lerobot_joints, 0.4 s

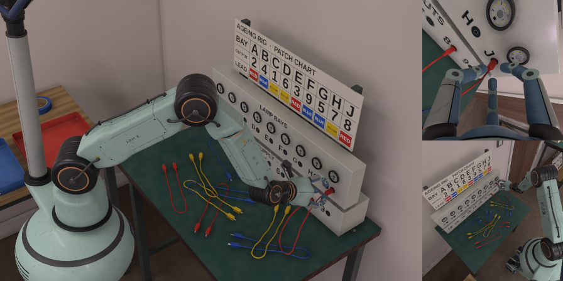R joints 35 48 102 -48 -44 84, 621 -295 949, 88 -1 -47, 22 -87 45, 27, tips 0 -20 146, 21 12 148, -17 10 147. Torso joints 312. Base. Camera -317 -1074 2090, 44 64 -63, 82 -57 0
{"j1.pos": 34.9, "j2.pos": 47.7, "j3.pos": 102.2, "j4.pos": -48.0, "j5.pos": -43.8, "j6.pos": 83.6, "grip.pos": 19, "thumb_x.pos": 0.0, "thumb_y.pos": -20.0, "thumb_z.pos": 146.5, "index_x.pos": 21.2, "index_y.pos": 12.2, "index_z.pos": 147.6, "middle_x.pos": -17.0, "middle_y.pos": 9.8, "middle_z.pos": 146.8, "t1.pos": 311.6, "forward.pos": 0.0, "left.pos": 0.0, "turn_left.pos": 0.0}

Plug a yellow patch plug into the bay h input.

{"j1.pos": 37.3, "j2.pos": 42.9, "j3.pos": 108.7, "j4.pos": -64.7, "j5.pos": -42.6, "j6.pos": 88.2, "grip.pos": 18, "thumb_x.pos": 0.0, "thumb_y.pos": -20.1, "thumb_z.pos": 146.4, "index_x.pos": 18.1, "index_y.pos": 10.3, "index_z.pos": 146.5, "middle_x.pos": -17.3, "middle_y.pos": 9.8, "middle_z.pos": 146.8, "t1.pos": 311.5, "forward.pos": -0.1, "left.pos": 0.0, "turn_left.pos": 0.0}
